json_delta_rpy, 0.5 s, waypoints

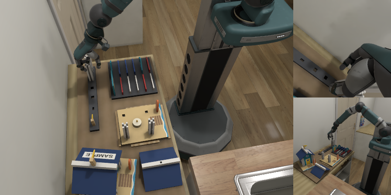R 87 -643 1040, 4 17 -98, -4 -98 -18, 25, tips 15 19 124, 15 75 125, 6 44 74. Base. Camera 733 -542 1741, -54 11 -83, 19 98 1

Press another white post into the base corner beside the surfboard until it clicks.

{"arm": {"position": {"x": -64.4, "y": -24.1, "z": -27.5}, "rotation": {"roll": -0.1, "pitch": 3.3, "yaw": 1.1}, "thumb": {"thumb_x": 0.1, "thumb_y": 0.1, "thumb_z": 0.0}, "index": {"index_x": -0.5, "index_y": -0.3, "index_z": 0.0}, "middle": {"middle_x": 0.0, "middle_y": 0.1, "middle_z": 0.2}}}
